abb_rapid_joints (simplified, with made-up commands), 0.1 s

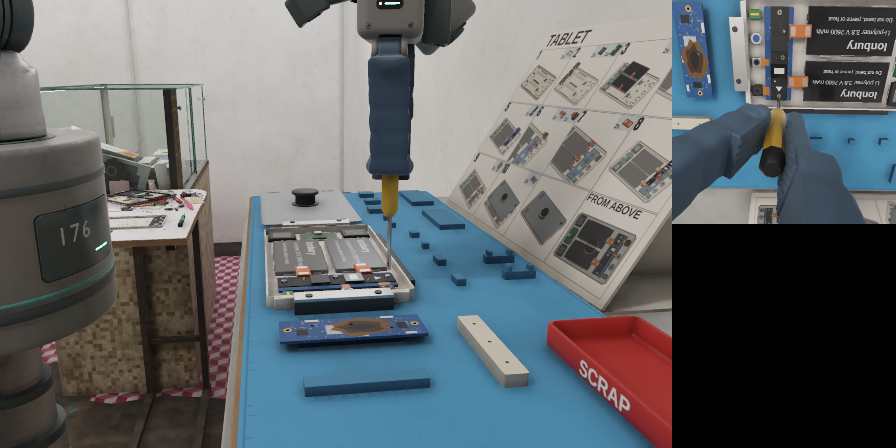R joints 16 39 89 0 51 -21, 616 -170 127, 1 0 -100, -8 100 0, 12. Torso joints 246. Base. Camera 675 -641 203, -21 94 -26, 98 22 0
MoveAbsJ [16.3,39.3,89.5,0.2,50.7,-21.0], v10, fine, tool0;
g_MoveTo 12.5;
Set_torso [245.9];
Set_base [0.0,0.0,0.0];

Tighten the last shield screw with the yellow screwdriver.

MoveAbsJ [16.4,39.3,89.5,0.0,51.3,-51.5], v20, fine, tool0;
g_MoveTo 3.3;
Set_base [-0.1,0.0,0.0];
